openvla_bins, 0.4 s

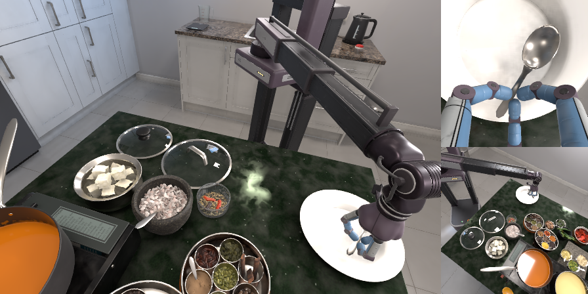R 353 245 578, -5 75 66, 62 54 -57, 9, tips 0 -13 133, 11 6 132, -11 6 132. Camera 588, 5 -75 -66

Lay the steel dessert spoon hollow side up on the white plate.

127 142 140 128 128 128 15 128 128 128 128 128 128 128 128 128
